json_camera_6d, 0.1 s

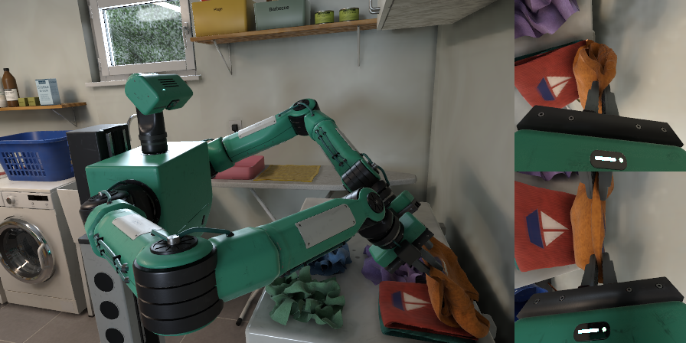R 353 195 709, 78 59 23, 63 -74 -24, 9. L 384 170 807, 63 73 -26, 55 -65 -52, 6. Base. Camera 551, -6 -96 -26
{"right": {"position": [0.353, 0.195, 0.709], "rotation": [-0.026, -0.330, 0.943, 0.628, -0.740, -0.242], "gripper": 0.009}, "left": {"position": [0.384, 0.170, 0.807], "rotation": [0.552, -0.191, 0.812, 0.547, -0.652, -0.525], "gripper": 0.006}, "base": [0.000, 0.000, 0.000]}

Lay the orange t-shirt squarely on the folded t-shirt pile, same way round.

{"right": {"position": [0.343, 0.207, 0.714], "rotation": [-0.025, -0.330, 0.944, 0.629, -0.739, -0.242], "gripper": 0.009}, "left": {"position": [0.373, 0.180, 0.813], "rotation": [0.551, -0.185, 0.814, 0.557, -0.644, -0.524], "gripper": 0.005}, "base": [0.000, 0.000, 0.000]}
